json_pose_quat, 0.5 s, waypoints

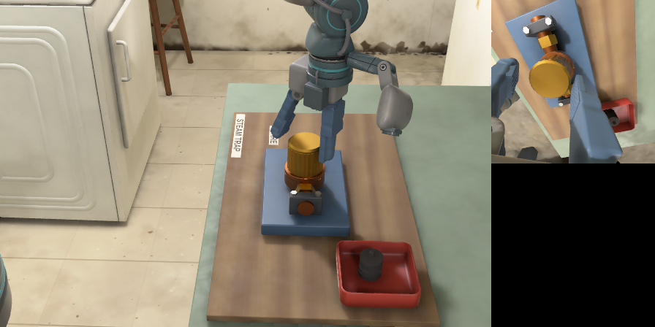R 663 236 115, -1 0 -100, 86 -52 -1, 76. Base. Camera 643 -634 691, -10 82 -57, 99 11 -2
{"arm": {"position": [0.663, 0.236, 0.115], "rotation": [0.003, -0.871, -0.491, 0.003], "gripper": 0.076}, "base": [0.000, 0.000, 0.000]}

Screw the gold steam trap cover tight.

{"arm": {"position": [0.612, 0.234, 0.200], "gripper": 0.087}}
